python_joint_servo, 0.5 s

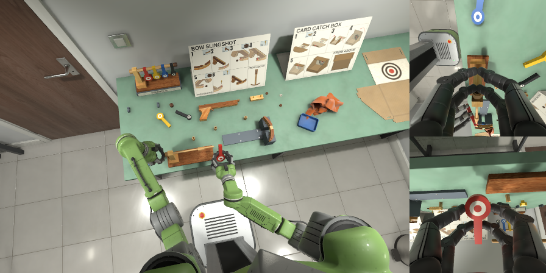R joints -49 -37 32 94 -30 -66 -7, 440 -29 944, 83 0 -56, 1 100 1, 40, tips 18 -27 146, 18 29 146, -18 13 146, -18 -13 146. L joints 19 -9 59 59 77 -149 -132, 482 267 1001, 0 -27 -96, 100 -1 0, 0, tips 19 6 146, 18 -7 146, -18 -8 146, -18 5 146. Torso joints 842. Base. Camera 233 96 2052, 28 -6 -96, -18 -98 0
right.servo_j([-0.847, -0.638, 0.554, 1.649, -0.528, -1.160, -0.115])
right.gripper.move(0.040)
right.move_thumb(0.018, -0.027, 0.146)
right.move_index(0.018, 0.029, 0.146)
right.move_middle(-0.018, 0.013, 0.146)
right.move_ring(-0.018, -0.013, 0.146)
left.servo_j([0.329, -0.163, 1.027, 1.034, 1.348, -2.603, -2.310])
left.gripper.move(0.000)
left.move_thumb(0.019, 0.006, 0.146)
left.move_index(0.018, -0.007, 0.146)
left.move_middle(-0.018, -0.008, 0.146)
left.move_ring(-0.018, 0.005, 0.146)
torso.move(0.842)
base.move(0.000, 0.000, 0.000)

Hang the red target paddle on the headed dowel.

right.servo_j([-0.866, -0.632, 0.552, 1.644, -0.533, -1.167, -0.102])
right.gripper.move(0.025)
right.move_thumb(0.018, -0.010, 0.140)
right.move_index(0.018, 0.004, 0.138)
right.move_middle(-0.018, -0.012, 0.133)
right.move_ring(-0.018, 0.012, 0.133)
left.servo_j([0.329, -0.165, 1.028, 1.035, 1.348, -2.604, -2.310])
left.move_thumb(0.019, 0.003, 0.145)
left.move_index(0.018, -0.004, 0.144)
left.move_middle(-0.018, -0.005, 0.144)
left.move_ring(-0.018, 0.001, 0.145)
